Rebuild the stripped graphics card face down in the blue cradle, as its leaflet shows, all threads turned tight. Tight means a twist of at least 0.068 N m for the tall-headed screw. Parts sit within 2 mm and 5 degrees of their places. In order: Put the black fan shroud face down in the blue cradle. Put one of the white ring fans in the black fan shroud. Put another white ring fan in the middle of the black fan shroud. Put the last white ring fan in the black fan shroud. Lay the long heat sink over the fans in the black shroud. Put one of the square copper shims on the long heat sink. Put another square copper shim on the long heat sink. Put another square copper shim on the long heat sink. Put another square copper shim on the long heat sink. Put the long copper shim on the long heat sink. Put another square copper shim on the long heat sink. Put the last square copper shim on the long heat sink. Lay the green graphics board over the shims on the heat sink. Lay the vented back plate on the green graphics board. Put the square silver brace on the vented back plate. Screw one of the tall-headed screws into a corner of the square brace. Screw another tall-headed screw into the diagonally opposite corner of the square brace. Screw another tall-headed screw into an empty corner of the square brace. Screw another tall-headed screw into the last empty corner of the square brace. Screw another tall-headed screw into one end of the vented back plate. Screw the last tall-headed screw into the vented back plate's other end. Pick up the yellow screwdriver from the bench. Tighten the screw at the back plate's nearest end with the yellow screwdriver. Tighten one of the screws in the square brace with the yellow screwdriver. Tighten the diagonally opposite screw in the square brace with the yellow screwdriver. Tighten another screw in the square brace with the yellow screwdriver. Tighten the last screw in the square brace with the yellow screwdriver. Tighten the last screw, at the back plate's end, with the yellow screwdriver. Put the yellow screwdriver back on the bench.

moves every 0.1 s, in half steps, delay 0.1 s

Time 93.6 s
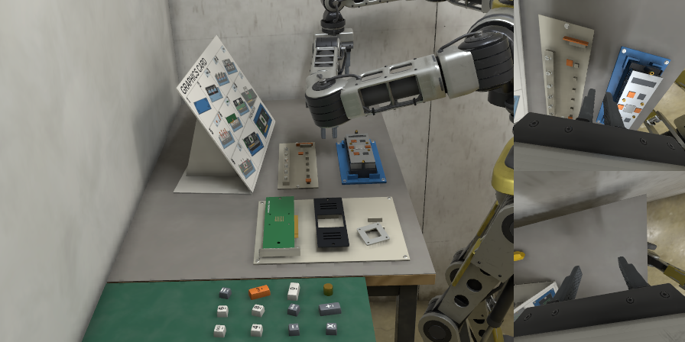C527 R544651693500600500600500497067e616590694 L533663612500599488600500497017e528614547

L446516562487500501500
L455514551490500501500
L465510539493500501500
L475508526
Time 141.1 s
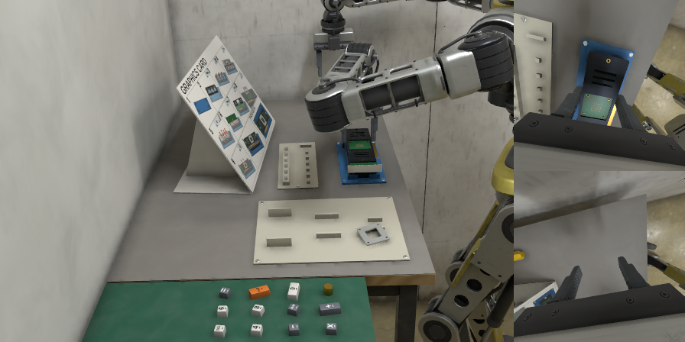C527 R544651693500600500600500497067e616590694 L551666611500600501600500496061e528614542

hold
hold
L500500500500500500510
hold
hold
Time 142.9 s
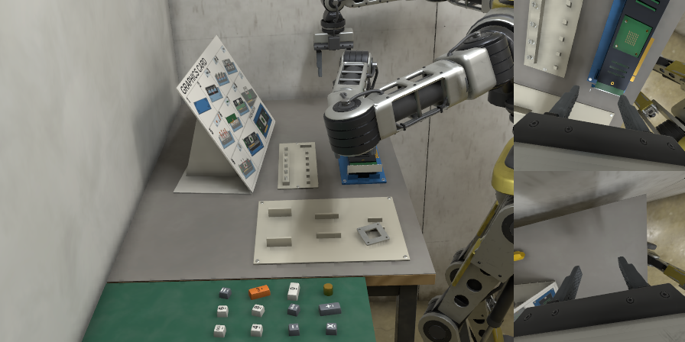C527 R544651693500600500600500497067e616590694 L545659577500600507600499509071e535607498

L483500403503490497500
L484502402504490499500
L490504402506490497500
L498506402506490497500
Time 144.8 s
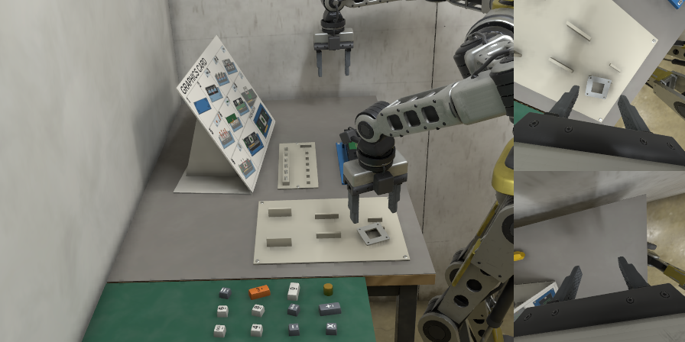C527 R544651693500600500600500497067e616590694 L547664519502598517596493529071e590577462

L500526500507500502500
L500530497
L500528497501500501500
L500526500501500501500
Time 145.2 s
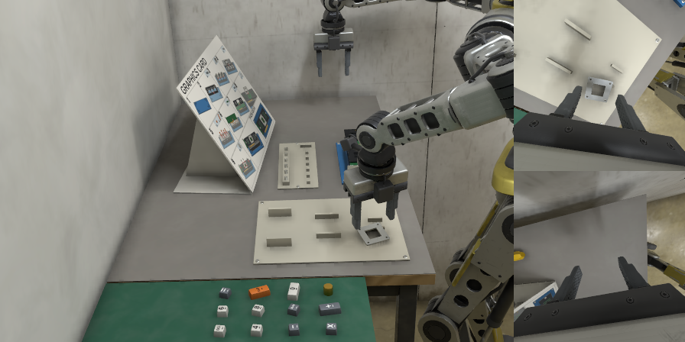C527 R544651693500600500600500497067e616590694 L546668518501598520596493528062e589578462

L500524500
L500522500
L500518500
L500510500
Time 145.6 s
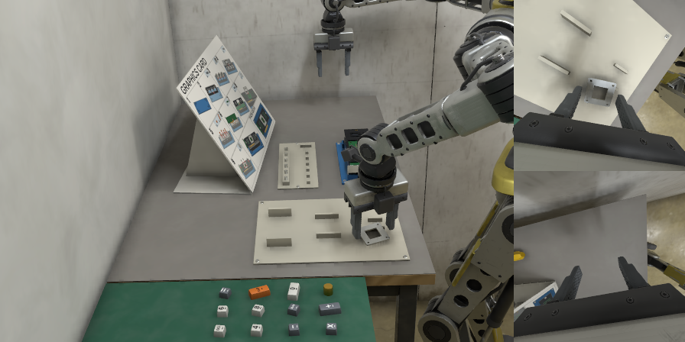C527 R544651693500600500600500497067e616590694 L546674518500598521596494528062e586579463

L500504500
hold
hold
hold
L500500500500500500460
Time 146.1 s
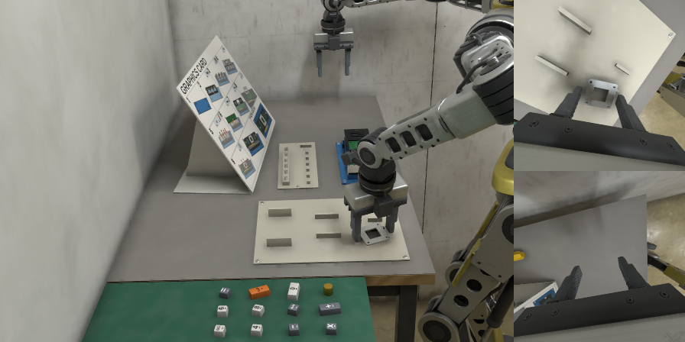C527 R544651693500600500600500497067e616590694 L546675519500598521596494528062e585579463

L500500500500500500460
L500500500500500500460
L500500500500500500490
L500490500500500500490
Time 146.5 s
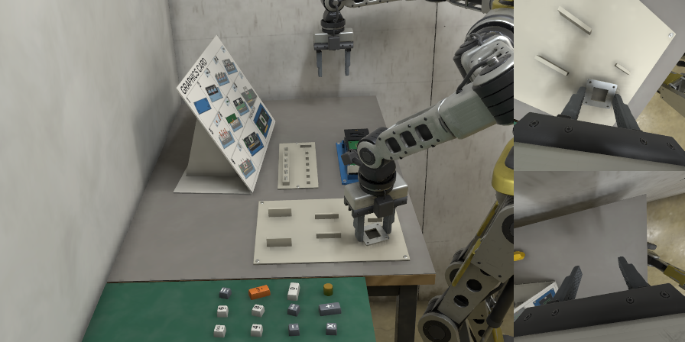C527 R544651693500600500600500497067e616590694 L547675519500598521596494528049e585579463

L500474500500500500490
L495462515499502501500
L486454546497504500500
L478458573496508501500
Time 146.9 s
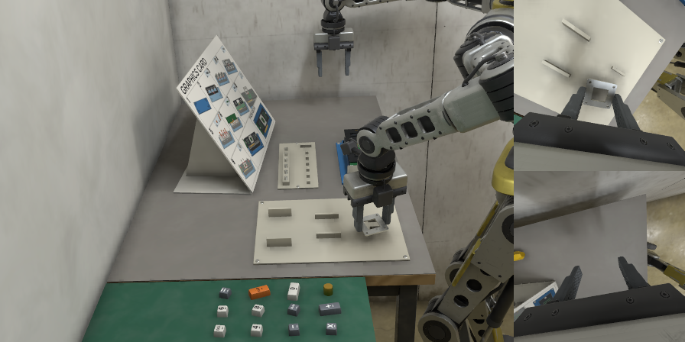C527 R544651693500600500600500497067e616590694 L546670520500598521596494528049e587578463

L475470590494510503500
L478482598493510501500
L483488601493510501500
L493490603494510503500
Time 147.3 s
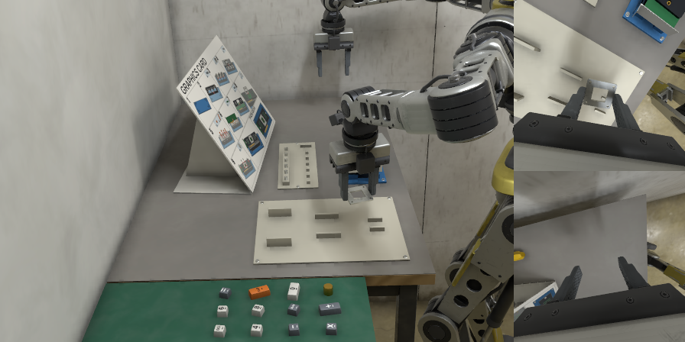C527 R544651693500600500600500497067e616590694 L541663541501599515598496521049e569588466

L502492603494512503500e393560577
L510496604494512503500e399554594
L517498602493512501500e407548605
L522500601493512501500e419544615
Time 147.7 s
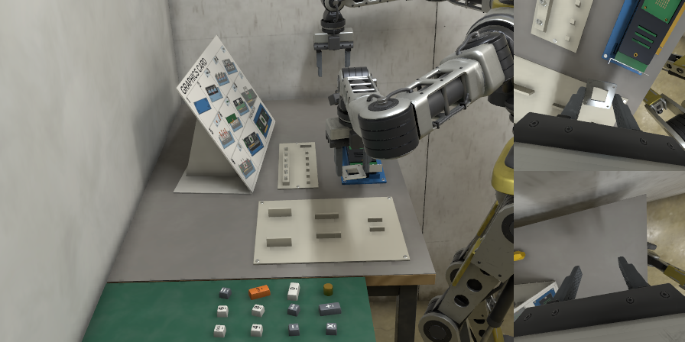C527 R544651693500600500600500497067e616590694 L542662563500599510599499513049e546601483

L522498601493512501500
L523500602493512501500
L524502601494512500500
L522502595494512500500
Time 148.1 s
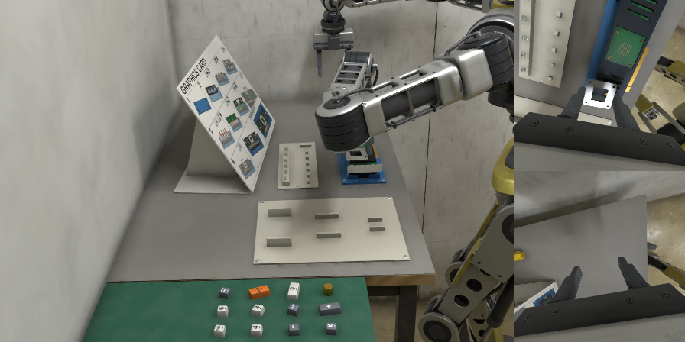C527 R544651693500600500600500497067e616590694 L547662586500600504600500504049e530610510

L521504583496510501500
L515508563496508501500
L509508541497506500500
L504504521
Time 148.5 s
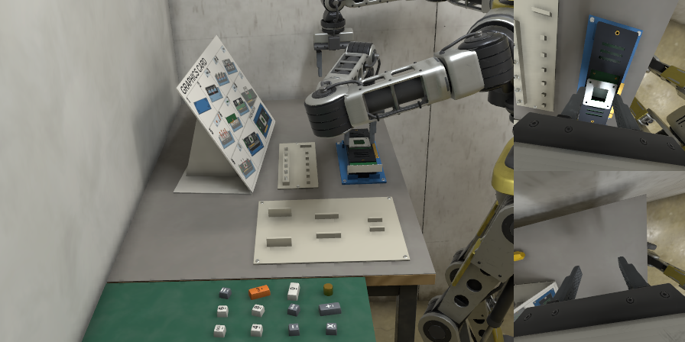C527 R544651693500600500600500497067e616590694 L550663602500600500600500497049e527613533

L501502507
L501500501
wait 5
L499500501
L499502501
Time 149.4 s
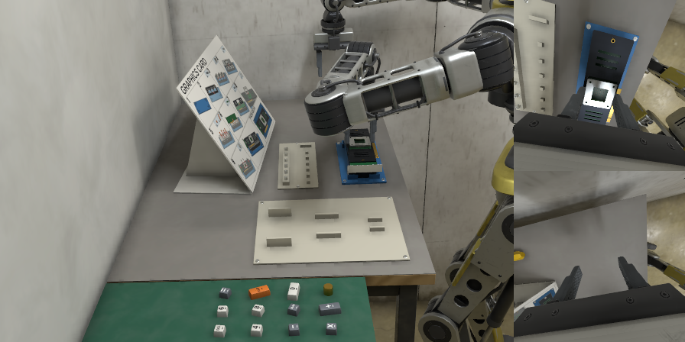C527 R544651693500600500600500497067e616590694 L551663604500600500600500496049e527613536

L499508501
L500512500
hold
hold
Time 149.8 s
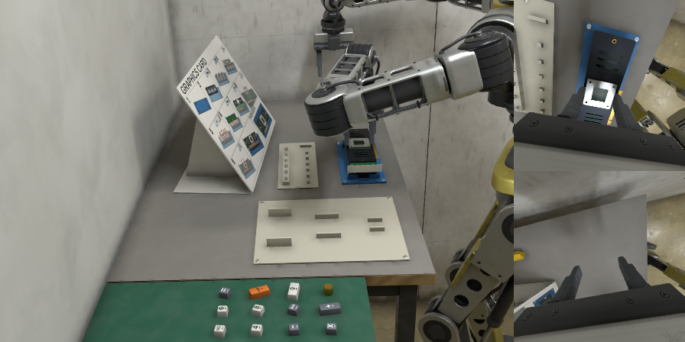C527 R544651693500600500600500497067e616590694 L551665604500600500600500496049e527614536

hold
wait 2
L501500501503500500500
L501500501504500502500
hold
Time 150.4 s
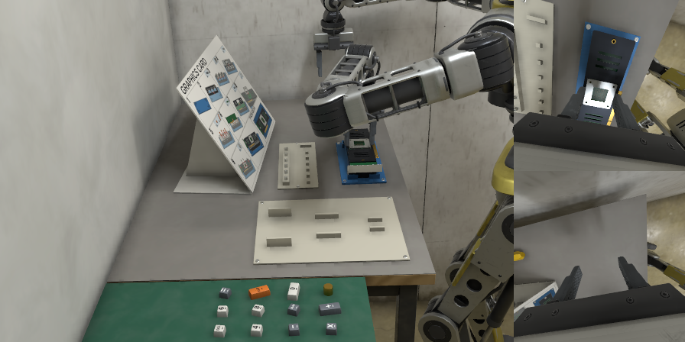C527 R544651693500600500600500497067e616590694 L551665604500600501600500496049e527614535

hold
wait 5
L500500500500500500510
L500500500500500500506
hold
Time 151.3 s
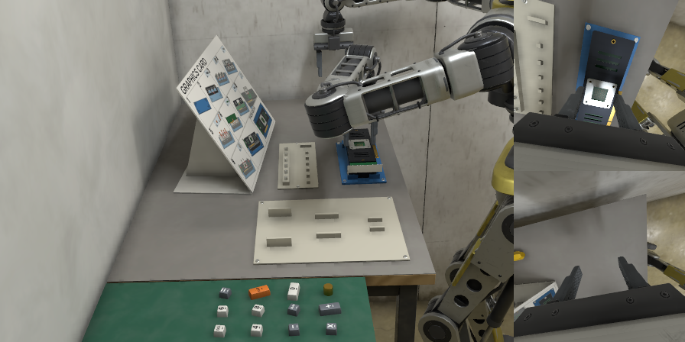C527 R544651693500600500600500497067e616590694 L551665604499600502600501496059e527614535

hold
L501496499
L501488499
L500482500
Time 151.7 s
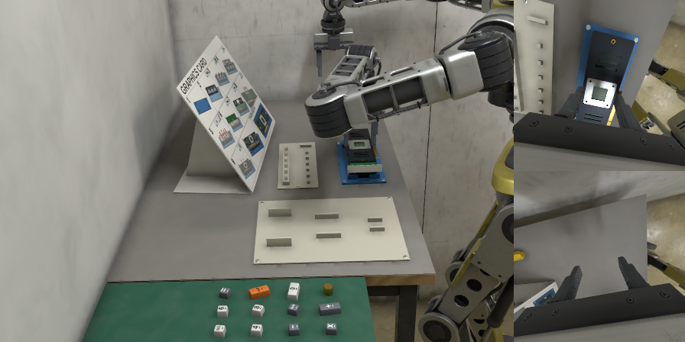C527 R544651693500600500600500497067e616590694 L551665604499600502600501496055e527614535

L500482500
L500488500
hold
hold
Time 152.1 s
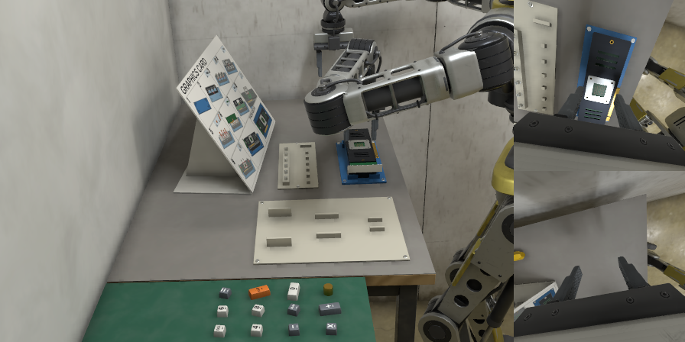C527 R544651693500600500600500497067e616590694 L551661604499600502600501496055e527613535

hold
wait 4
L499502501499500499503
L499504501496498498500
L499506501
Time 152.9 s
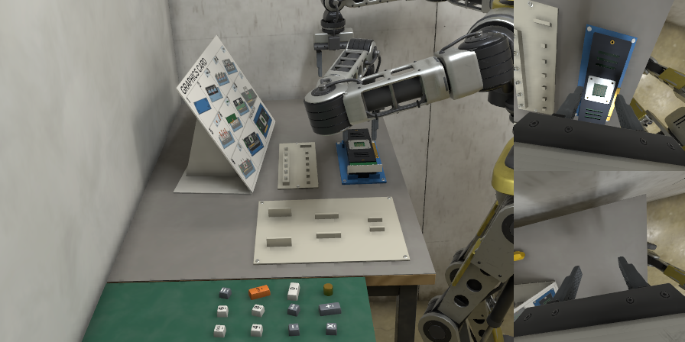C527 R544651693500600500600500497067e616590694 L551662604500600501600500496058e527613535

L499506501
L500508500
L500512500
L500512500
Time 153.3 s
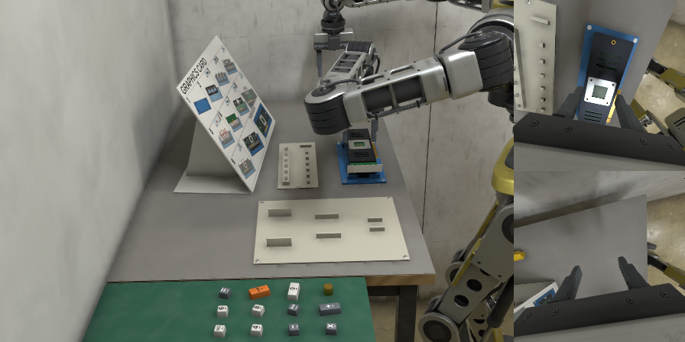C527 R544651693500600500600500497067e616590694 L551663604500600500600500497058e527613536

L500510500
L500506500
hold
hold
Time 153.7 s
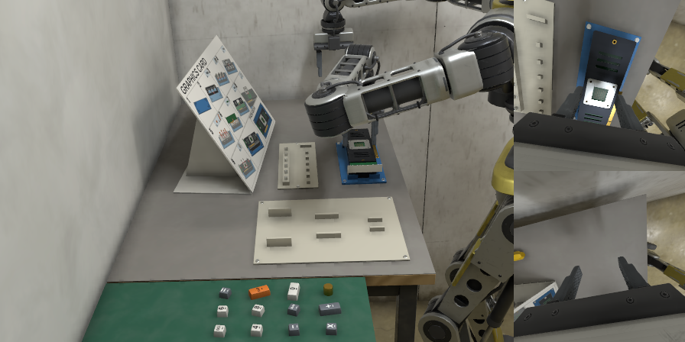C527 R544651693500600500600500497067e616590694 L551665604500600500600500497058e527614536

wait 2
L500500500500500500460
L500500500500500500460
L500500500500500500460
L500500500500500500474
hold
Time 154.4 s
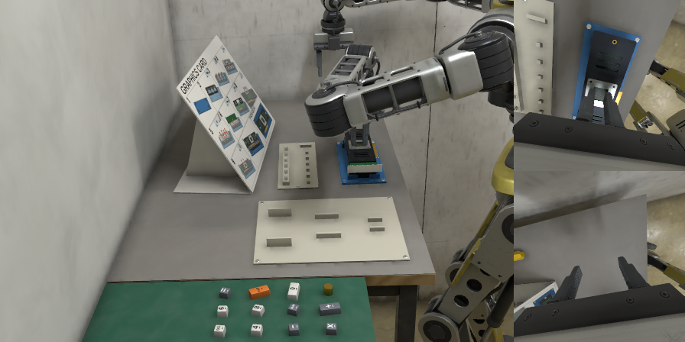C527 R544651693500600500600500497067e616590694 L551665604500600500600500497017e527614536

hold
L500498500
L500492497497502500500
L500490497
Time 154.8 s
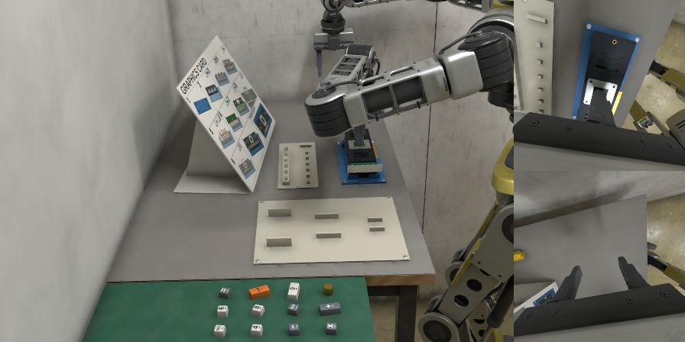C527 R544651693500600500600500497067e616590694 L551665604500600500600500497000e527614536

hold
hold
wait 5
L487498493500498500516
L468496484500494500500
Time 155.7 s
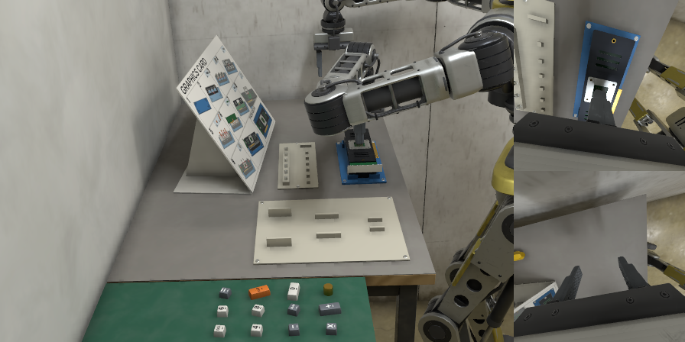C527 R544651693500600500600500497067e616590694 L551664604500600499600500496000e527614536

L443494472500488500500
L425494461500482500500
L413494455500480500500
L409492454503480500500
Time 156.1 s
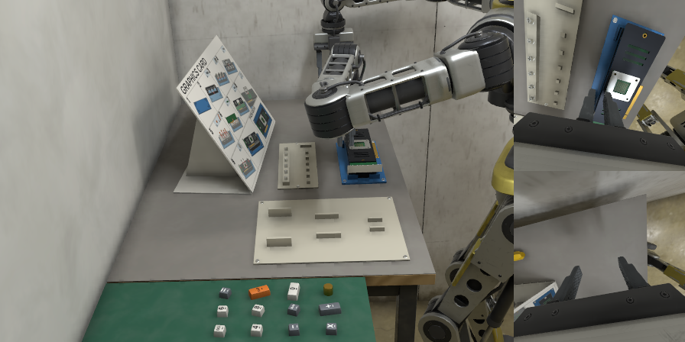C527 R544651693500600500600500497067e616590694 L542663599500600499600500503016e527612528

L406492454503482500500
L408492453500482500500
L411492455499480501500
L416496458500482500500
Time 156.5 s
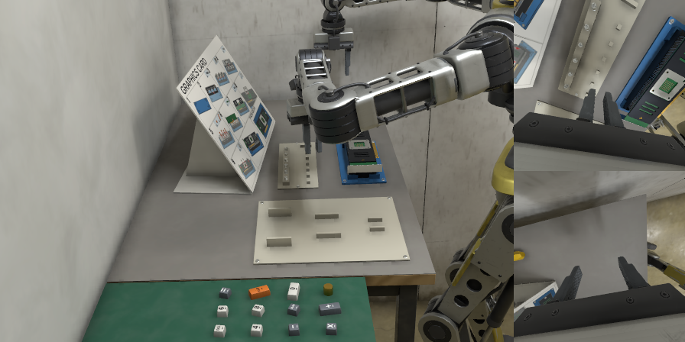C527 R544651693500600500600500497067e616590694 L519661588501600500598499519016e528608516

L437516469501486501500
L459536481501490501500
L480552491e503512500
L494554497e501512504
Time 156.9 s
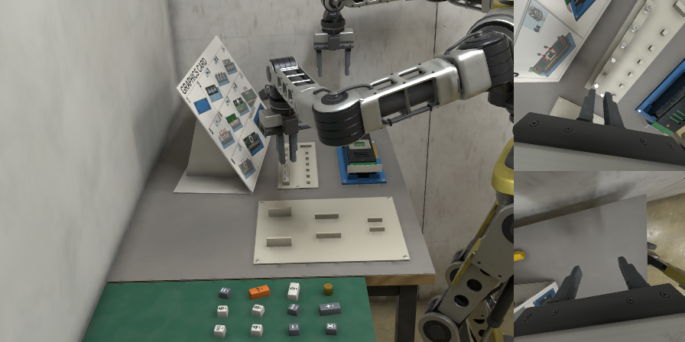C527 R544651693500600500600500497067e616590694 L505664581501600500595499530016e529609513

L500544500
L501528501
L500514500
hold
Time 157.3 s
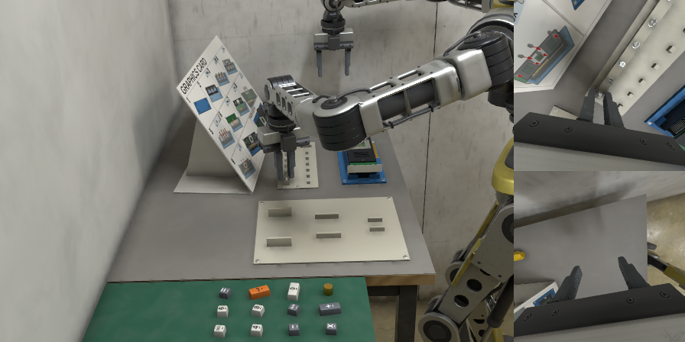C527 R544651693500600500600500497067e616590694 L504673580500600500595500530016e530611513

hold
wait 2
L500500500500500500484
hold
L500500500
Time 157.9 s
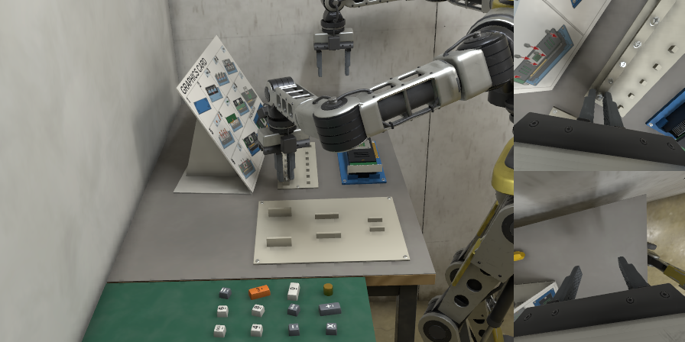C527 R544651693500600500600500497067e616590694 L504674580500600500595500530007e530611513

hold
L500492500
L500480500
L500456500
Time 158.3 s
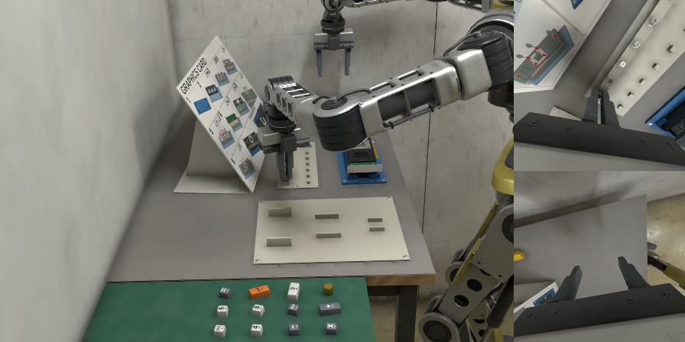C527 R544651693500600500600500497067e616590694 L504674580500600500595500530007e530611513

L500430500
L515430510499480499500
L538450528499446499500
L557474542500420500500
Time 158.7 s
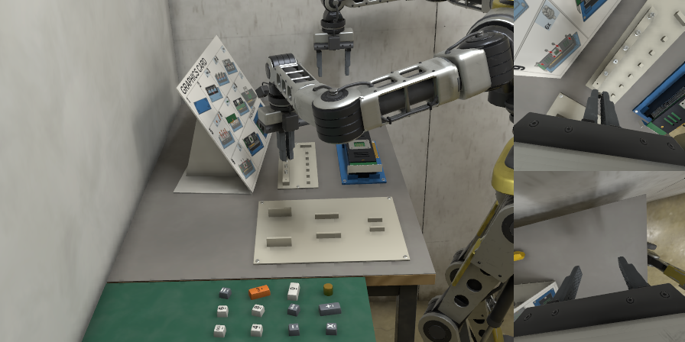C527 R544651693500600500600500497067e616590694 L507660582500600500591500541007e529607513

L565490545500408500500
L570500547500402500500
L570502550500400500500
L570500550500400500500
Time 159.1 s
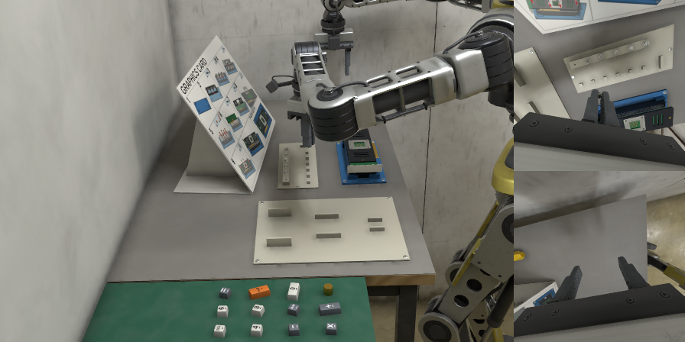C527 R544651693500600500600500497067e616590694 L521658592499600500543500590007e527608519

L568500548501400499500
L568500548501402499500e499514554
L568502548500402500500
L563504543500410500500
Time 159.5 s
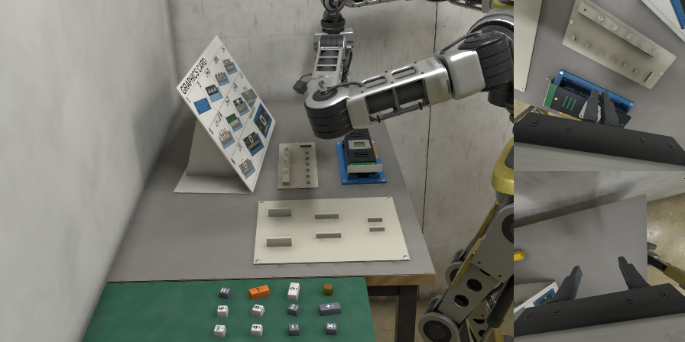C527 R544651693500600500600500497067e616590694 L536658603499600500471500596007e527612530

L553510535501424499500
L535514525501446499500
L517518512500474500500
L504518502
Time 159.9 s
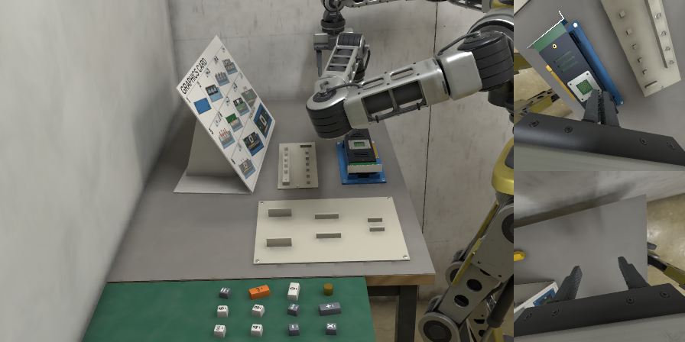C527 R544651693500600500600500497067e616590694 L546660610499600500430500571007e528617540

hold
hold
hold
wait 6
L499506501
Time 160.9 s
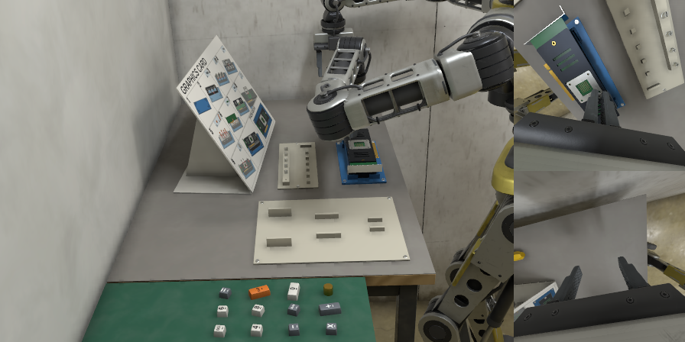C527 R544651693500600500600500497067e616590694 L546662609499600500429500570007e529618540

L499512501
L501514501
L503512500
hold
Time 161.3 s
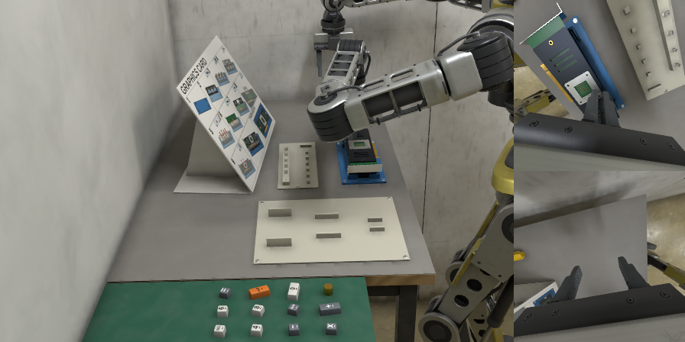C527 R544651693500600500600500497067e616590694 L546663610499600500429499570007e529618540

L501510499
hold
hold
L501510499499544499500
L501510499499590499500
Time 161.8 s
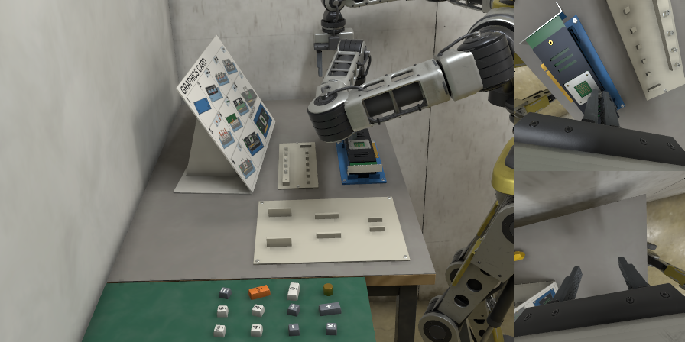C527 R544651693500600500600500497067e616590694 L546663610499600500429499570006e529619540

L500510500499608499500
L499500501500610500500
L499500501501610501500
L499500501501610501500
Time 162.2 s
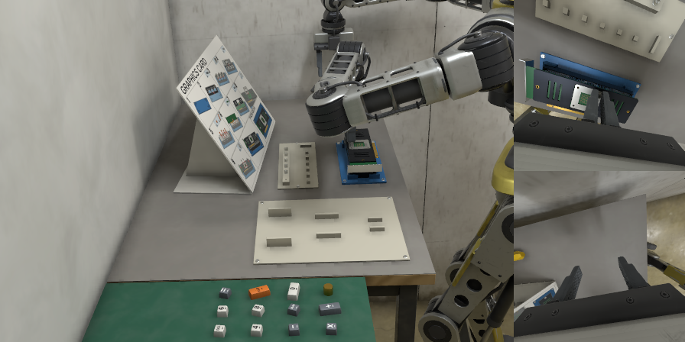C527 R544651693500600500600500497067e616590694 L546665609500600499506501600006e528616540

L499500501500610500500
L499500501500610500500
L499500501500610500500
L500500503500610500500
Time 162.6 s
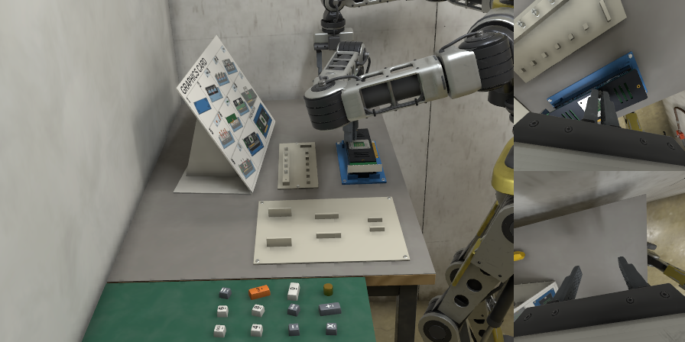C527 R544651693500600500600500497067e616590694 L546665609500600500577500563007e527612540

L500500503500608500500
L500500503501610501500
L500500503501610501500
L500500503500610500500
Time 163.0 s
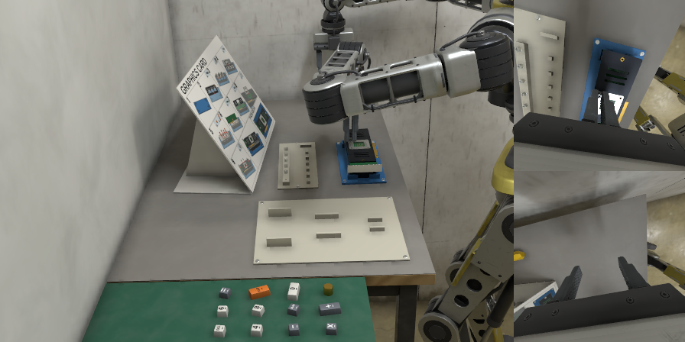C527 R544651693500600500600500497067e616590694 L546665609500600500600500496007e526610540

L500500503500610500500
L500500503500610500500e496478501
L500500503500610500500
L501500501499610501500
